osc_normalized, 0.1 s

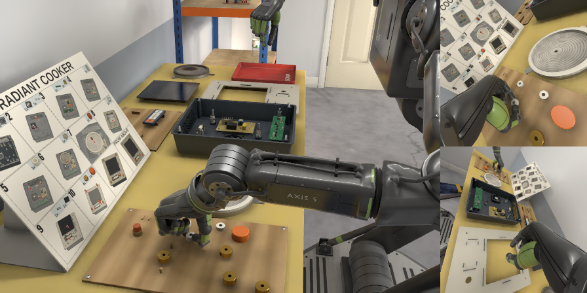R 383 -321 196, 1 1 -100, 53 85 1, 6, tips 15 32 125, 16 61 125, 6 43 74, -10 41 66, -22 39 59. L 456 420 7, 1 1 -100, -86 50 0, 5, tips 18 -31 107, 18 -57 109, 6 -43 70, -10 -40 62, -21 -39 56. Base. Camera 293 965 506, 16 -87 -47, -98 -18 0

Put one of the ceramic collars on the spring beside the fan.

[0.000, 0.000, 0.000, 0.000, 0.000, 0.000, 0.88, 0.000, 0.000, 0.000, 0.000, 0.000, 0.000, 0.000, 0.000, 0.000, 0.000, 0.000, 0.000, 0.000, 0.000, 0.000, 0.011, -0.073, 0.032, 0.000, 0.000, -0.014, 1.00, 0.000, 0.000, 0.000, 0.000, 0.000, 0.000, 0.000, 0.000, -0.008, 0.000, 0.000, -0.008, 0.000, 0.000, 0.000, 0.000, 0.000, 0.000]
